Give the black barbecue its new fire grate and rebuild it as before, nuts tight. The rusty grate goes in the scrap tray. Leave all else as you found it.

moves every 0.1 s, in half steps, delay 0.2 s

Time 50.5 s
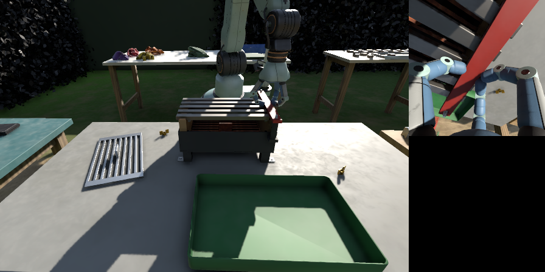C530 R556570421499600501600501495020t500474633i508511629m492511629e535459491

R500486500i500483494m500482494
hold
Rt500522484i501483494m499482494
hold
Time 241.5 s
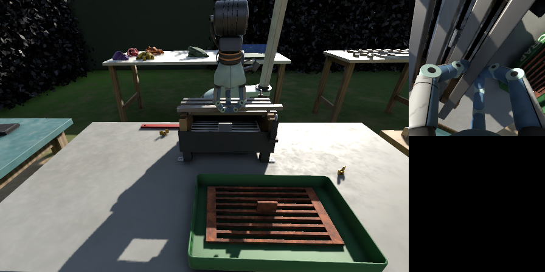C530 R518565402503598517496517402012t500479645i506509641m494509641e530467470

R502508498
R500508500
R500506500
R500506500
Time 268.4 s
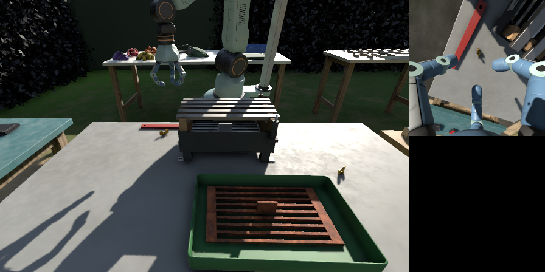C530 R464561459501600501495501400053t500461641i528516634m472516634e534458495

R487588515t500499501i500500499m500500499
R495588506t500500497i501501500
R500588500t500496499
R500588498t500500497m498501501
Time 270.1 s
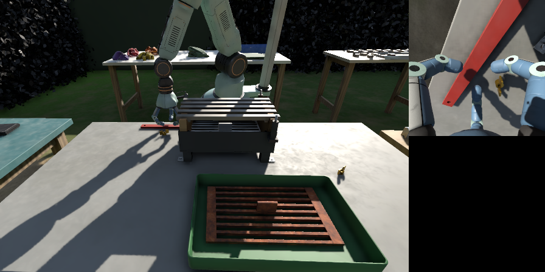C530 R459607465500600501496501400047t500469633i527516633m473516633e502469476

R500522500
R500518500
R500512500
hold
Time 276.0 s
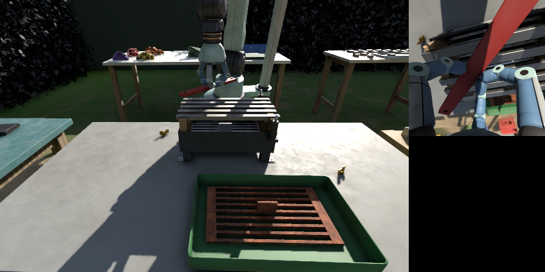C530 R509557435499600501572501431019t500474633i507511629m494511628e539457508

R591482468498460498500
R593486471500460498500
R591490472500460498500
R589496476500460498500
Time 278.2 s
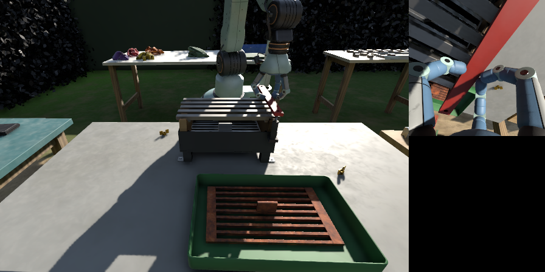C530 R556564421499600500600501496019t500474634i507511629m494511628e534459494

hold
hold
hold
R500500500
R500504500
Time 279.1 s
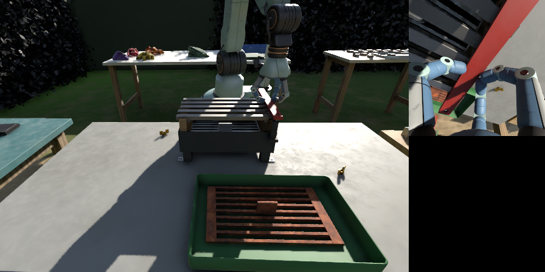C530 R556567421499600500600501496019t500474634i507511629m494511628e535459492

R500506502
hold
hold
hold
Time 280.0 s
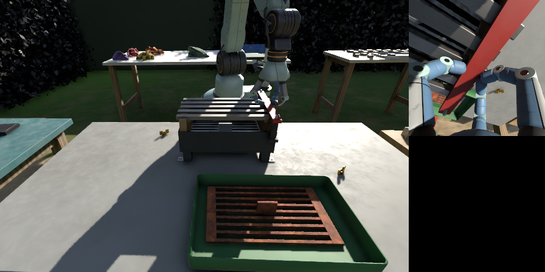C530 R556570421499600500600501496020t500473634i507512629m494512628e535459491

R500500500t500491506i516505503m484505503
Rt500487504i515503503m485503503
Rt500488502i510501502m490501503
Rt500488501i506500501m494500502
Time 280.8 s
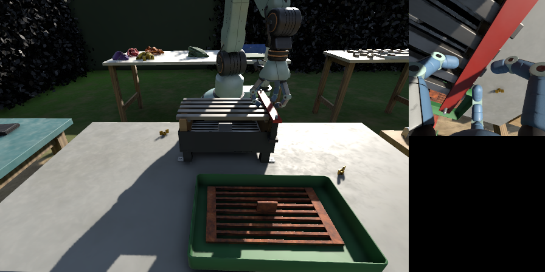C530 R556569421499600500600501496052t500460638i527516632m474516632e535459491

R479466508t500506499
R457466512t500510496
R432472518t500510493
R411480524t500506495
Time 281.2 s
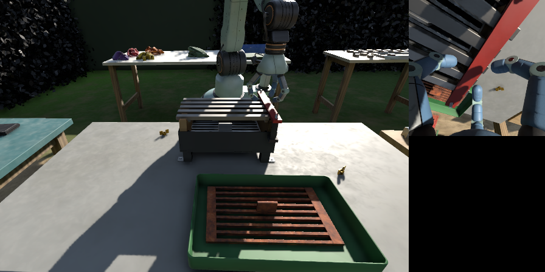C530 R553563422499600500600501496052t500460639i527516633m473516632e534458495

R399488529500498500500
R393492530
R387494530
R385498531
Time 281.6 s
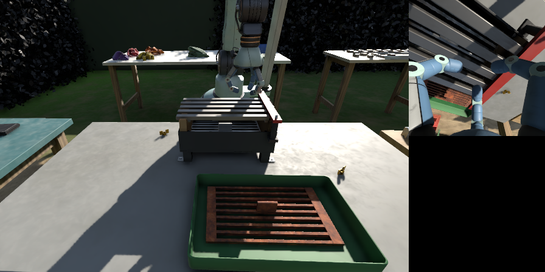C530 R533559428500600500600500497047t500468633i527516633m473516632e534457504

R383500531502498502500
R380502533
R378506533
R380508533
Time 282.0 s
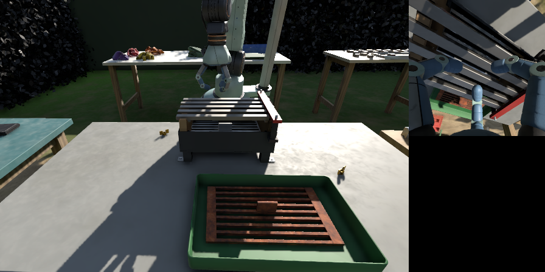C530 R508559435501600500600499498047t500468633i527516633m473516632e538457507

R378512533500498504500
R383520531
R385530531
R393544528502500502500
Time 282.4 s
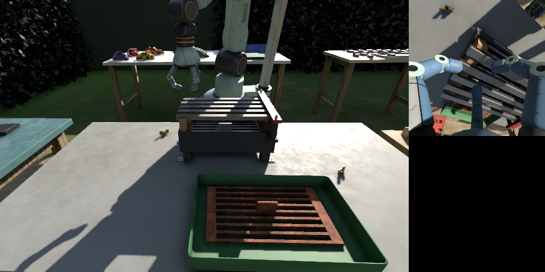C530 R482561442501600500600499499047t500468633i527516633m473516632e537458499

R411562524
R432578518
R453592512500498502500
R469598507
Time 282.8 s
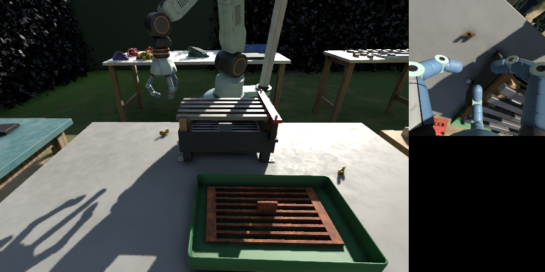C530 R462570448501600500600499499047t500468633i527516633m473516632e524460488

R484596504
R494586501
R500576500
R500562500
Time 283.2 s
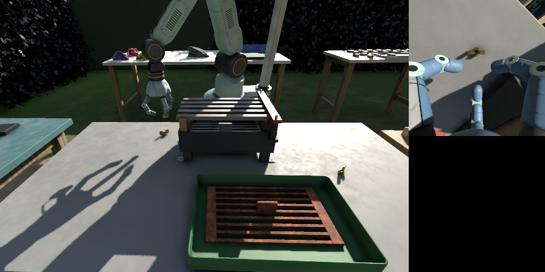C530 R455592450501600500600499500047t500468633i527516633m473516632e510466478

R500540500
R500520500
R502508500
hold
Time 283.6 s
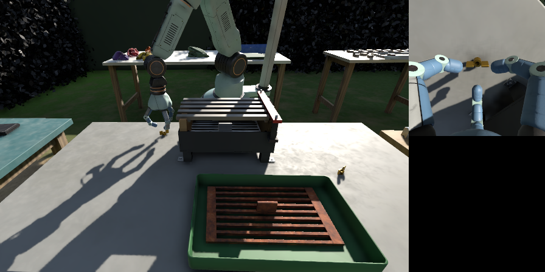C530 R455604450500600500600500500047t500468633i527516633m473516632e503471473

R500500500
hold
R500502502t500503500i496497500m504497500
R500508502
R498516500t500503500i496497500m504497500
R498526500500498500500t500502500i497498500m503498500
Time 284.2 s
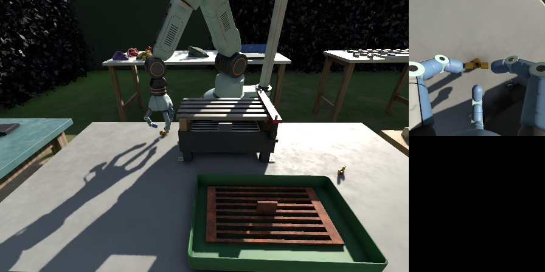C530 R455605450500600500600500500046t500469633i526516633m474516633e502471472

R500528500t500502500i499500500m501500500
R500524500t500505499i496498498m504498498
R500518500t500503500i499500500m501500500
R500514500t500503499i495497498m505497498
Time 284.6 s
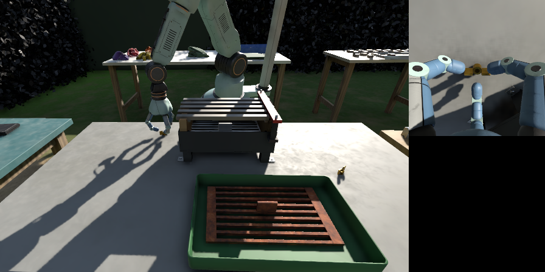C530 R455609450500600500600500501037t500472633i522513633m478513633e499474470

R500510500t500499500i501500501m499500501
Rt500500501
hold
Rt500501500
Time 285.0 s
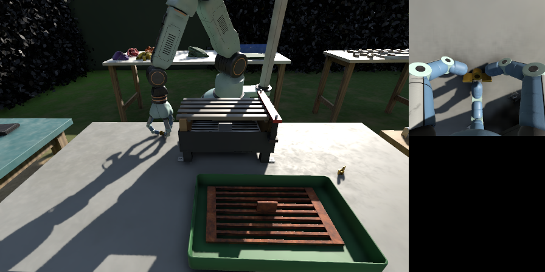C530 R455613450500600500600500501030t500475632i519511631m481511631e497476468

hold
Rt500506499i496498500m504498500
Rt500505500
Rt500505500i496498500m504498500
Rt500503500i496498500m504498500
Rt500503500i496498500m504498500
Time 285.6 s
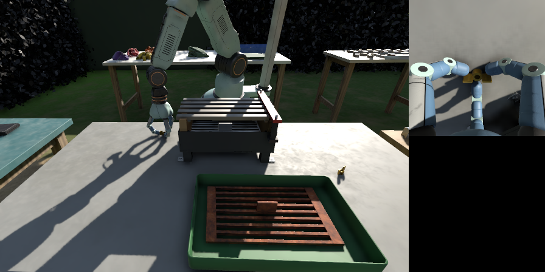C530 R455613450500600500600500501027t500479632i519511633m481511633e497476468

Rt500503500i496498500m504498500
Rt500503500i496497500m504497500
Rt500504500i496497500m504497500
Rt500502500i499500500m500500499
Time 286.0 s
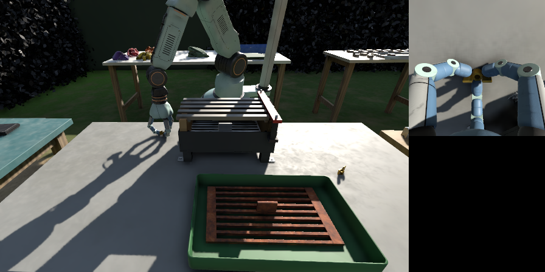C530 R455613450500600500600500501018t500483632i515509633m485509633e497476468

Rt500502498i496499497m504498497
Rt500504496i492497494m509496493
Rt500506495i489495492m512493492
hold
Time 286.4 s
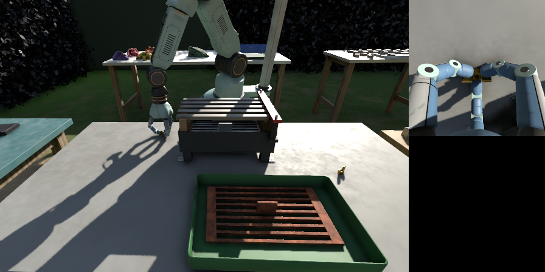C530 R455613450500600500600500501014t500485633i513507633m486508633e497476468

Rt500506497i490496494
R500496500
R500492500
R500486500t500505497m512495493
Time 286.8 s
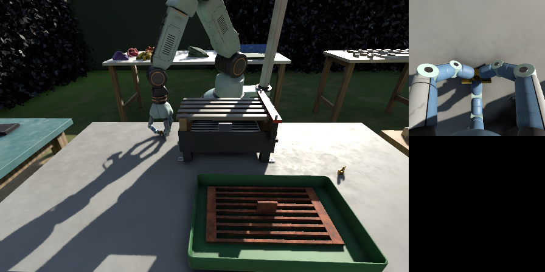C530 R455613450500600500600500501011t500487631i511506631m487507632e497476468

R500482500
R500482500
R500484500
R500490500
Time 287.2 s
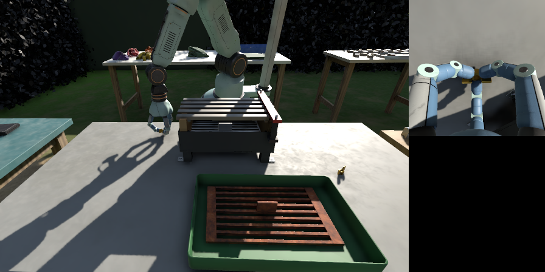C530 R455610450500600500600500501011t500487631i511506631m488507632e499474470

R500496500
hold
hold
R500490500
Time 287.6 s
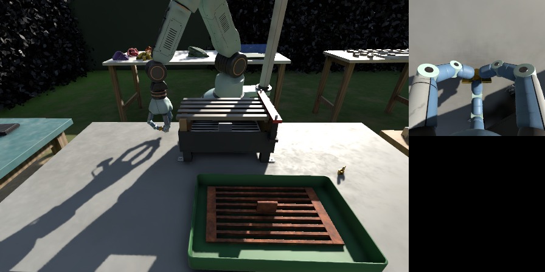C530 R455608450500600500600500501011t500487631i511506631m488507632e500473471

R500478500i490498494m511494492
R500460500
R500442500
R502426498
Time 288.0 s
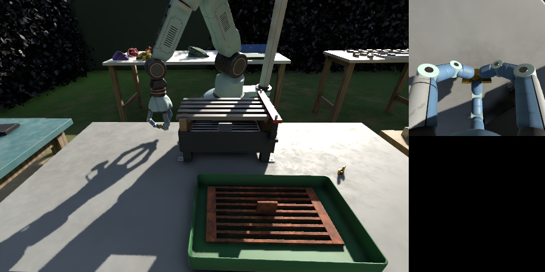C530 R455604450500600500600500501011t500487631i511506631m488507632e501472472

R507416495
R515410489
R524408484
R539408473
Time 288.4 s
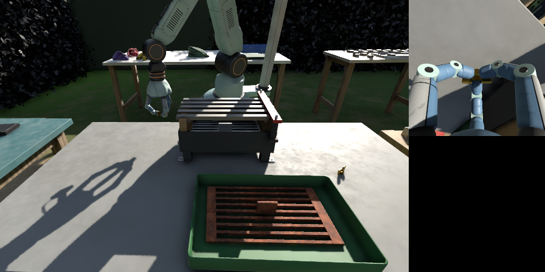C530 R455590450500600500600500501011t500487631i511506631m487507632e511466479

R554414463
R575426455502498498500
R591442452
R605458454500498500500
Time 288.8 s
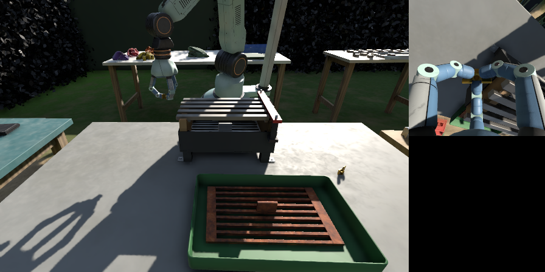C530 R465568443499600501600501501011t500487631i511506631m487507632e524461487

R614468458
R617478469498498498500
R618484479
R619488491500496498500
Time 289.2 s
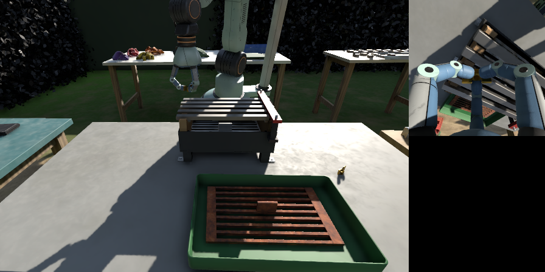C530 R489559433498600501600502502011t500487631i511506631m487507632e534458495

R620492503
R619496517500498496500
R616498527500498496500
R613500539
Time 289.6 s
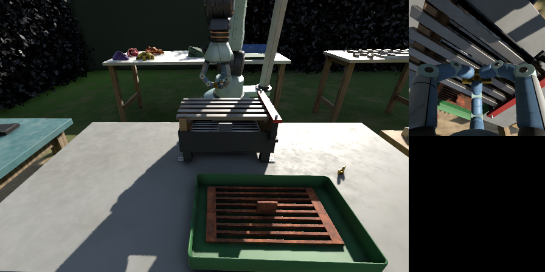C530 R511556431498600501600502504011t500487631i511506631m487507632e537457506

R610504546500498498500t500505498i490498495m512494491
R605508554500496498500
R597514559
R579522554500498496500
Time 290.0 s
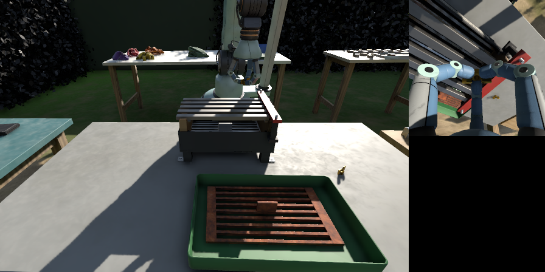C530 R539556440497600500600502506011t500487631i511506631m487507632e532457518

R558528542
R534528525
R513524511
R504514502
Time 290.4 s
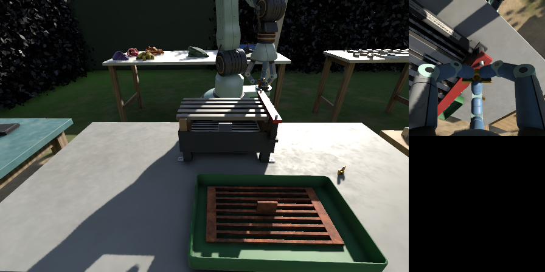C530 R555560451498600500600502507011t500487632i511506632m487507632e523457521

R500506500
hold
hold
hold
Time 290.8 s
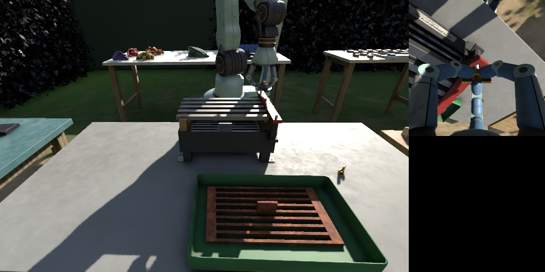C530 R555563451499600500600501507011t500487632i511506632m487507632e523457520

R500504500
R500510500
R500512500
R500510500
R500510500
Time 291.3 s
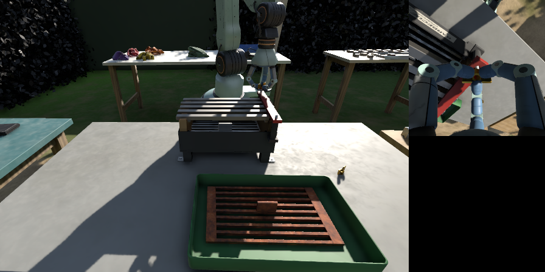C530 R555564451499600500600501507011t500487632i511506632m487507632e523457519

R500508500
hold
R500500500
Rt500504497i489499494
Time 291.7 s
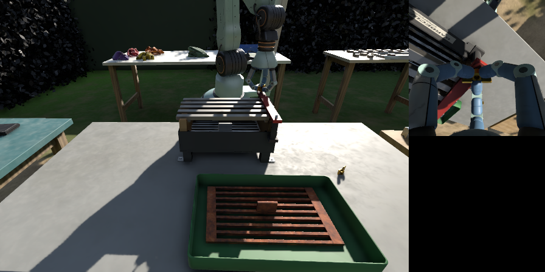C530 R555566451499600500600501507011t500487632i511506632m487507632e524457518

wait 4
Ri491498495
Rt500502499i495500498m506497497
R500500502t500499500i500500501m500500501
Rt500498500i502501500m498501500
Rt500496500i504502500m497502500
Rt500488500i511507499m491506499
Rt500481504i522514508m478513508
Rt500480511i520512513m477513514
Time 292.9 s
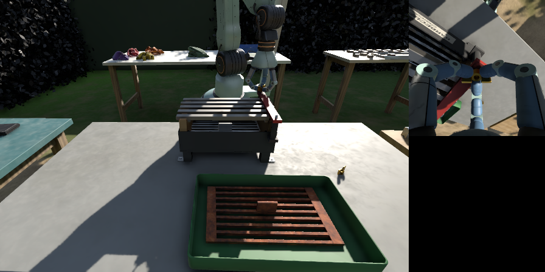C530 R555566451499600500600501507016t500484632i513507632m485508633e524457518

Rt500481513m484509512
Rt500488510i508505507
hold
hold
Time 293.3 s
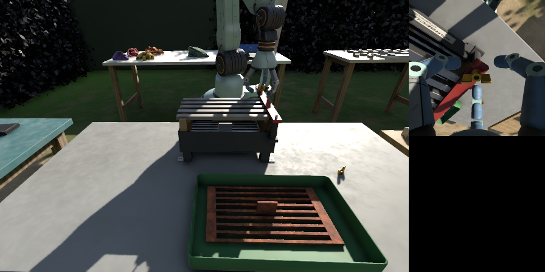C530 R555566452499600500600501507060t500465639i533519642m465520643e524457518

hold
hold
hold
hold
